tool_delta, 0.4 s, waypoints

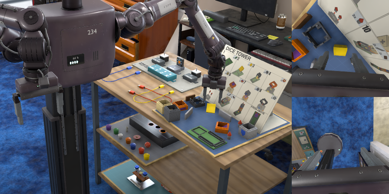R -297 650 1081, 0 100 0, -85 0 -53, 110. L 346 990 1821, 0 100 0, 98 0 -22, 62. Base. Camera 1861, 1 48 88, 100 -2 0

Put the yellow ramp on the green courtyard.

R500500500500500500500 L499498542500499499500 B500500500
